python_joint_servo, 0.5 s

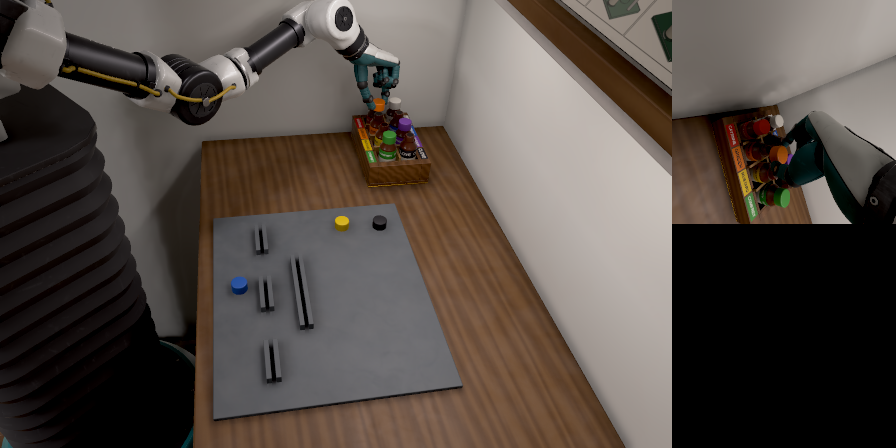R joints 48 -2 54 -19 -66 0, 680 -279 141, -2 -31 -95, 100 -5 -1, 12, tips 16 28 124, 15 65 126, 7 45 62, -10 43 56, -22 42 51. Torso joints 447. Base. Camera -173 -906 735, 56 48 -67, 67 -74 3
arm.servo_j([0.846, -0.027, 0.934, -0.339, -1.148, -0.005])
arm.gripper.move(0.012)
arm.move_thumb(0.016, 0.028, 0.124)
arm.move_index(0.015, 0.065, 0.126)
arm.move_middle(0.007, 0.045, 0.062)
arm.move_ring(-0.010, 0.043, 0.056)
arm.move_little(-0.022, 0.042, 0.051)
torso.move(0.447)
base.move(0.000, 0.000, 0.000)

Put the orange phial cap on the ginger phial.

arm.servo_j([0.869, -0.027, 0.893, -0.323, -1.119, -0.018])
arm.gripper.move(0.000)
arm.move_thumb(0.016, 0.040, 0.121)
arm.move_index(0.017, 0.051, 0.122)
arm.move_little(-0.021, 0.041, 0.052)
